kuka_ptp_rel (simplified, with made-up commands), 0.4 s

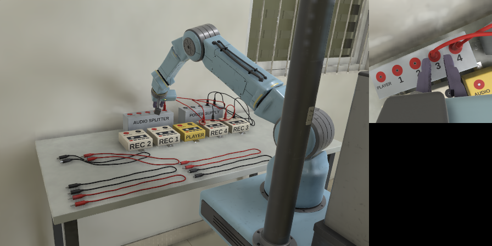R joints -15 58 -16 71 -8 17 22, 818 46 121, 62 -14 -77, -22 -98 0, 20. Torso joints 521. Base. Camera -408 621 519, 81 -48 -33, -50 -87 5

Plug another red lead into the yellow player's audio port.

PTP_REL {A1 -2.14, A2 -5.80, A3 -1.77, A4 1.75, A5 -1.09, A6 17.19, A7 -0.71}
